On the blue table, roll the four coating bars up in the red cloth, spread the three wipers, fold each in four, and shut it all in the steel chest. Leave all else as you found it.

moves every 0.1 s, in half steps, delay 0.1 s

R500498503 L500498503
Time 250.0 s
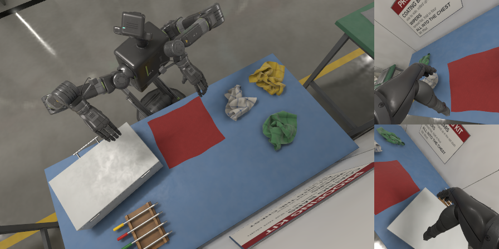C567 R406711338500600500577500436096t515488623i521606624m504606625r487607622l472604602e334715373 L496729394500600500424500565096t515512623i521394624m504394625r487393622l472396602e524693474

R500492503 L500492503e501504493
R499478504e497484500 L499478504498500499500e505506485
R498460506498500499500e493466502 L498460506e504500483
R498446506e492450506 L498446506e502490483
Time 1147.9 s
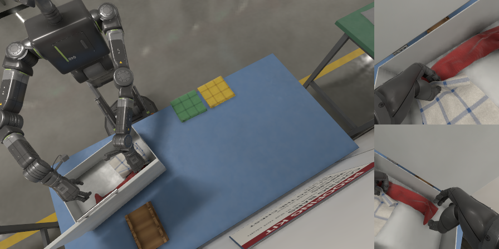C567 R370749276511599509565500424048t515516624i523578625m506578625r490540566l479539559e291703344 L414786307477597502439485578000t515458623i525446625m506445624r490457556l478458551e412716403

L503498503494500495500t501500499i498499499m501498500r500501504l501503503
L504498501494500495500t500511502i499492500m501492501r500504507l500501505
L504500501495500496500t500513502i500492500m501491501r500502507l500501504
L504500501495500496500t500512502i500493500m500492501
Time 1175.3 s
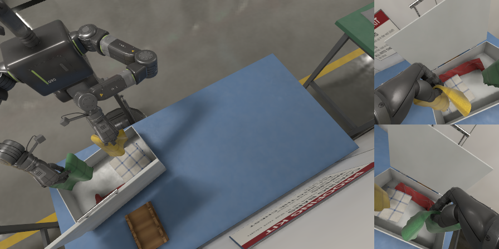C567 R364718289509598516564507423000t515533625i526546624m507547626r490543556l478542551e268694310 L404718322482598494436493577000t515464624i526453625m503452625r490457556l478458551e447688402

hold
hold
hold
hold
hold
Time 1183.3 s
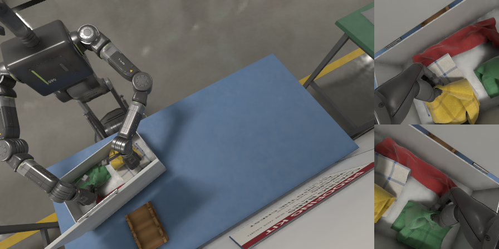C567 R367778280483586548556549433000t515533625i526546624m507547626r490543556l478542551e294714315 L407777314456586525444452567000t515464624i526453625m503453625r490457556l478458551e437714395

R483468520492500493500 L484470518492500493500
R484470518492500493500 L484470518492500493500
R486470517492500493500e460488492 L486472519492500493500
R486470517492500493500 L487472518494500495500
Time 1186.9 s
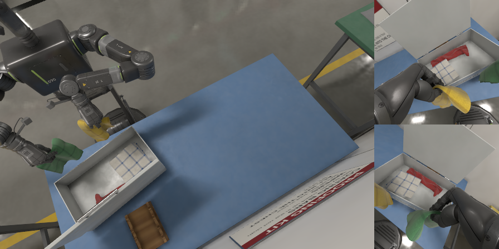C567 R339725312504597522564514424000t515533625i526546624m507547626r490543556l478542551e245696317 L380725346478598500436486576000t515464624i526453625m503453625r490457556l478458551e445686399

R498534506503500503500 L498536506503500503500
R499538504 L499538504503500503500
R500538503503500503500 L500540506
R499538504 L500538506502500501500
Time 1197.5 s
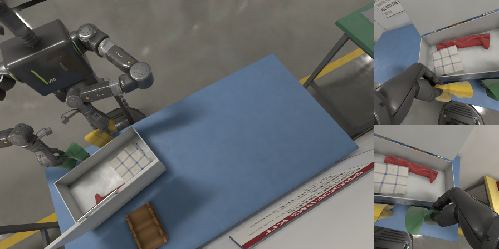C567 R338747314510596525531521407000t514533625i524549625m506548626r490542558l478541553e246704318 L378747348474596495414479546000t516464625i525451625m506451625r490458559l478459554e441698394

hold
hold
hold
hold
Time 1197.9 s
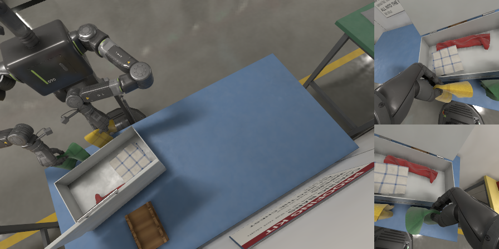C567 R338747314510596525531521407000t514533625i524549625m506548626r490542558l478541553e246704318 L378747348474596495414479546000t516464625i525451625m506451625r490458559l478459554e441698394

hold
hold
hold
hold
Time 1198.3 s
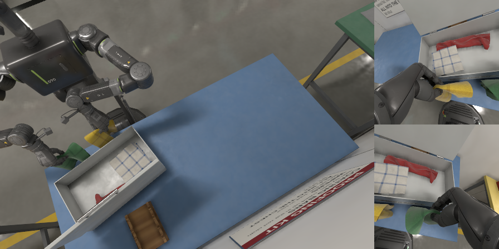C567 R338747314510596525531521407000t514533625i524549625m506548626r490542558l478541553e246704318 L378747348474596495414479546000t516464625i525451625m506451625r490458559l478459554e441698394

hold
hold
hold
hold
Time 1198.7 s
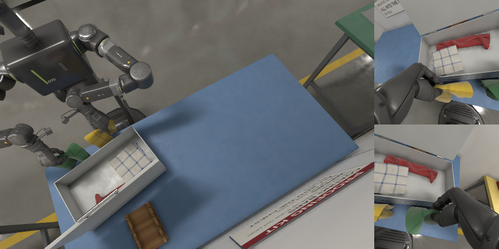C567 R338747314510596525531521407000t514533625i524549625m506548626r490542558l478541553e246704318 L378747348474596495414479546000t516464625i525451625m506451625r490458559l478459554e441698394

hold
hold
hold
hold
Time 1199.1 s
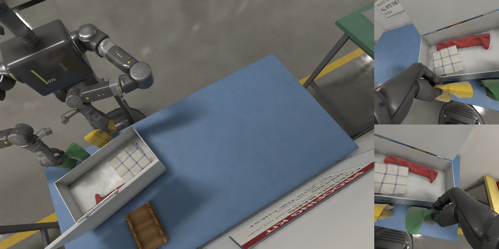C567 R338747314510596525531521407000t514533625i524549625m506548626r490542558l478541553e246704318 L378747348474596495414479546000t516464625i525451625m506451625r490458559l478459554e441698394

hold
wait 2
L505506497500500503500
L511512491502500507500
L516516487503500508500
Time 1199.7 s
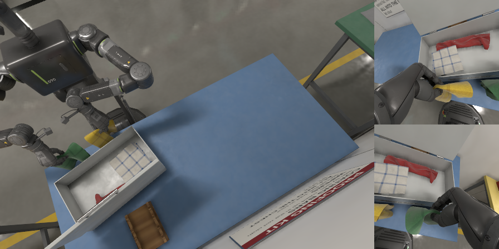C567 R338747314510596525531521407000t514533625i524549625m506548626r490542558l478541553e246704318 L379748347472596495414478546000t516464625i525451625m506451625r490458559l478459554e442699395

L516514487505500510500
L516514487505500510500
L515514486503500508500
L515514486503500508500
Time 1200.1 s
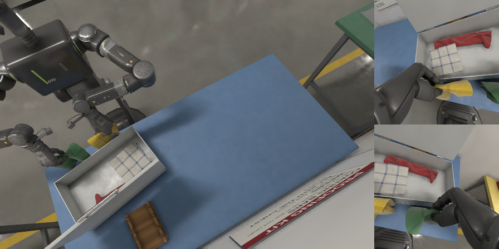C567 R338747314510596525531521407000t514533625i524549625m506548626r490542558l478541553e246704318 L382751344466594499416470545000t516464625i525451625m506451625r490458559l478459554e443701398

L515514486503500508500
L516512485505500510500
L516510485505498510500
L517510483504498511500
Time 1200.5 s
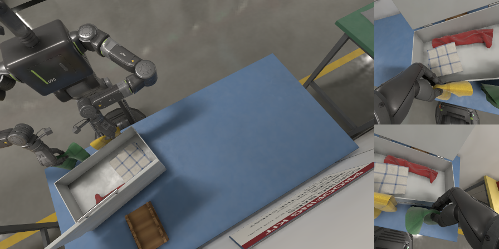C567 R338747314510596525531521407000t514533625i524549625m506548626r490542558l478541553e246704318 L384754341460592502418464544000t516464625i525451625m506451625r490458559l478459554e445703400

L517510483504500511500
L519510484506500511500
L517510483506500511500
L517510483504500511500
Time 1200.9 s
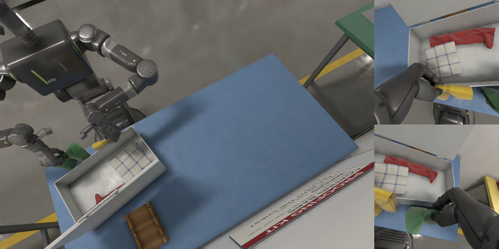C567 R338747314510596525531521407000t514533625i524549625m506548626r490542558l478541553e246704318 L388757337453588505421455542000t516464625i525451625m506451625r490458559l478459554e445704402

L517510483504500511500
L519510482503500508500
L519510482505500507500
L519512482503500505500
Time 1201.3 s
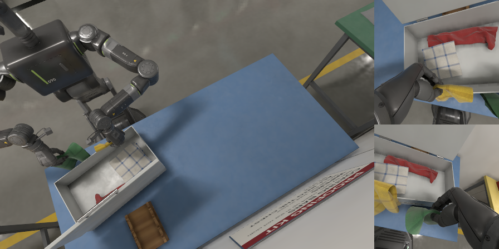C567 R338747314510596525531521407000t514533625i524549625m506548626r490542558l478541553e246704318 L391759333447585508424449540000t516464625i525451625m506451625r490458559l478459554e445706403

L520512480502500507500e497500495
L518512479502500507500
L520510480503500505500
L520512480503500505500
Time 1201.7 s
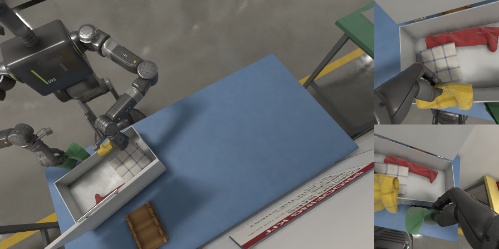C567 R338747314510596525531521407000t514533625i524549625m506548626r490542558l478541553e246704318 L395762328443582510427444539000t516464625i525451625m506451625r490458559l478459554e444706402

L519510482503500505500
L512506489
hold
hold
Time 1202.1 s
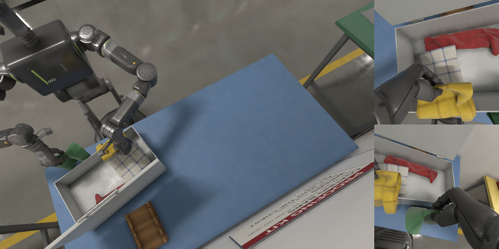C567 R338747314510596525531521407000t514533625i524549625m506548626r490542558l478541553e246704318 L398764325441580512429441538000t516464625i525451625m506451625r490458559l478459554e444707401

hold
hold
hold
hold
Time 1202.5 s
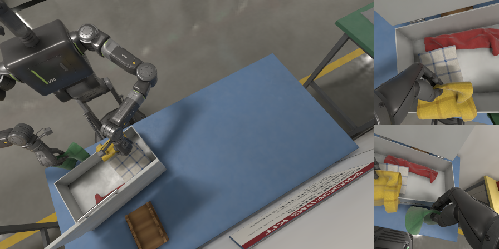C567 R338747314510596525531521407000t514533625i524549625m506548626r490542558l478541553e246704318 L398764325441580512428441538000t516464625i525451625m506451625r490458559l478459554e444707401

hold
hold
hold
hold
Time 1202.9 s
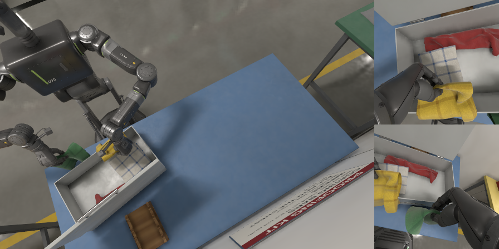C567 R338747314510596525531521407000t514533625i524549625m506548626r490542558l478541553e246704318 L398764325441580512428441538000t516464625i525451625m506451625r490458559l478459554e444707401

hold
hold
hold
hold
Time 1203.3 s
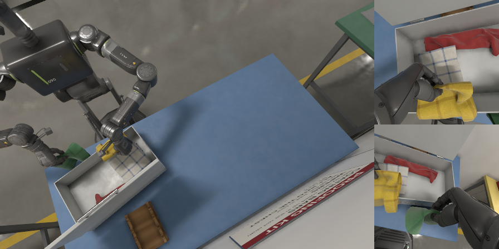C567 R338747314510596525531521407000t514533625i524549625m506548626r490542558l478541553e246704318 L398764325441580512428441538000t516464625i525451625m506451625r490458559l478459554e444707401

hold
hold
hold
hold
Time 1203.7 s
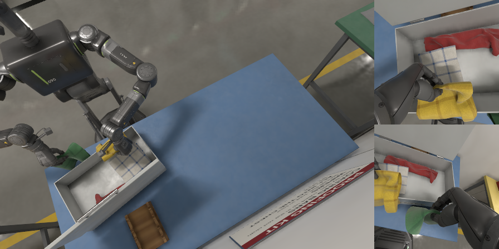C567 R338747314510596525531521407000t514533625i524549625m506548626r490542558l478541553e246704318 L398764325441580512428441538000t516464625i525451625m506451625r490458559l478459554e444707401

hold
hold
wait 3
L502500501
L503506500
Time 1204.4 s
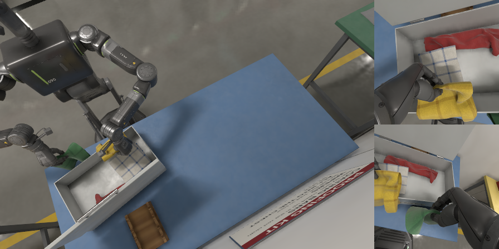C567 R338747314510596525531521407000t514533625i524549625m506548626r490542558l478541553e246704318 L398764325441580512428441538000t516464625i525451625m506451625r490458559l478459554e444707401

L505514497
L505518494
L508518494
L508518494
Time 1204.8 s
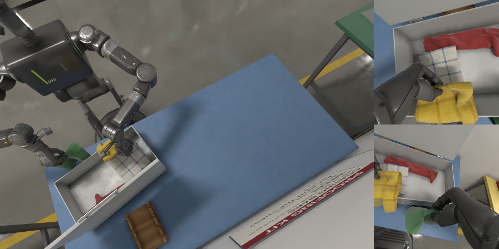C567 R338747314510596525531521407000t514533625i524549625m506548626r490542558l478541553e246704318 L399767324441580512429441538000t516464625i525451625m506451625r490458559l478459554e443709400

L508518494
L505518494
L507516495
L507516495
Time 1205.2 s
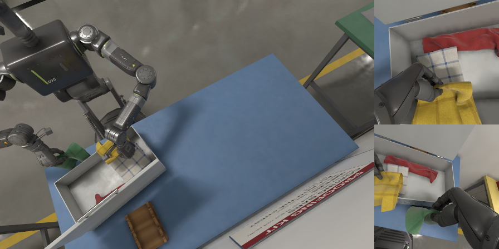C567 R338747314510596525531521407000t514533625i524549625m506548626r490542558l478541553e246704318 L400771322441580512429441538000t516464625i525451625m506451625r490458559l478459554e442711399

L507516495
L505514494
L507514495
L507514495
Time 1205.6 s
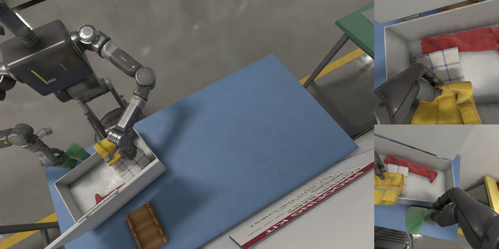C567 R338747314510596525531521407000t514533625i524549625m506548626r490542558l478541553e246704318 L401775321441580512429441538000t516464625i525451625m506451625r490458559l478459554e440712398

L507514495
L507512495
L507512495
L505510494
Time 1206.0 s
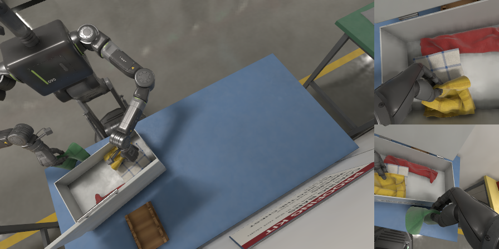C567 R338747314510596525531521407000t514533625i524549625m506548626r490542558l478541553e246704318 L403778319441580512429441538000t516464625i525451625m506451625r490458559l478459554e439714398

L507508492
L509506492500502500500
L509506492
L508504491499502502500
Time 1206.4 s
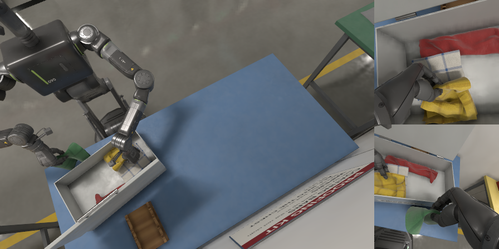C567 R338747314510596525531521407000t514533625i524549625m506548626r490542558l478541553e246704318 L404780317441580513429441538000t516464625i525451625m506451625r490458559l478459554e438715396

L508504491499502502500
L509504492498504499500
L509502492
L511502491500502500500
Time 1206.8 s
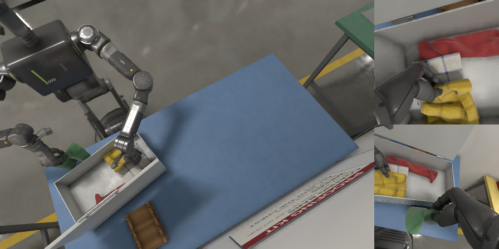C567 R338747314510596525531521407000t514533625i524549625m506548626r490542558l478541553e246704318 L406782315441580514430441540000t516464625i525451625m506451625r490458559l478459554e437715395

L509500489500502500500
L509500489500504500500
L509498489
L512500489500504500500
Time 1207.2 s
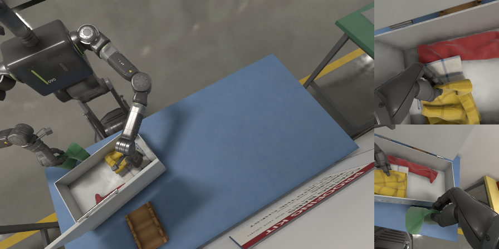C567 R338747314510596525531521407000t514533625i524549625m506548626r490542558l478541553e246704318 L408782313441580515431441542000t516464625i525451625m506451625r490458559l478459554e435715393

L511500491
L507498495
hold
hold
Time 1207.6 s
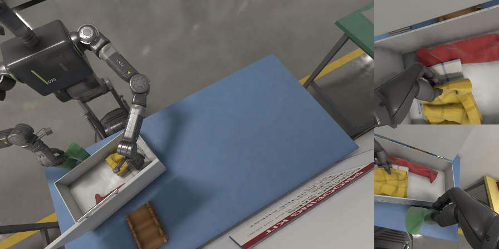C567 R338747314510596525531521407000t514533625i524549625m506548626r490542558l478541553e246704318 L410782311442580516431441542000t516464625i525451625m506451625r490458559l478459554e434715391

hold
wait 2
L500496503498500499500
L496484507495500496500e512486505
L494470510495498493500
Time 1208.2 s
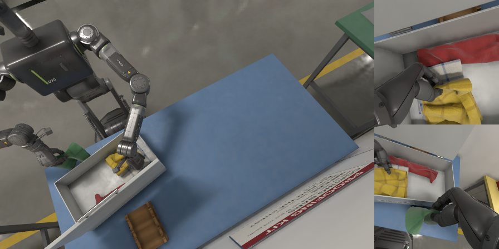C567 R338747314510596525531521407000t514533625i524549625m506548626r490542558l478541553e246704318 L410782311443581515430442543000t516464625i525451625m506451625r490458559l478459554e435714392

L490460512495498490500
L490460515494498489500
L490460515494498489500
L491460513494498489500
